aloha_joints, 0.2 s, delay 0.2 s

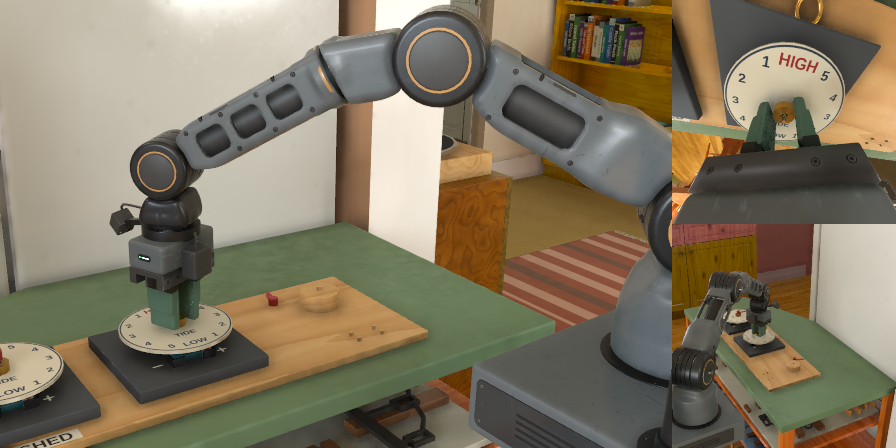R joints -42 54 66 0 59 -161, 496 388 74, 0 0 -100, 38 -92 0, 26. Torso joints 504. Base. Camera -388 815 523, 75 -57 -33, -60 -80 2
[-0.727, 0.950, 1.153, 0.003, 1.037, -2.809, 0.27, 0.504, 0.000, 0.000, 0.000]

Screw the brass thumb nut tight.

[-0.728, 0.950, 1.154, 0.000, 1.035, -1.987, 0.24, 0.504, 0.000, 0.000, 0.000]
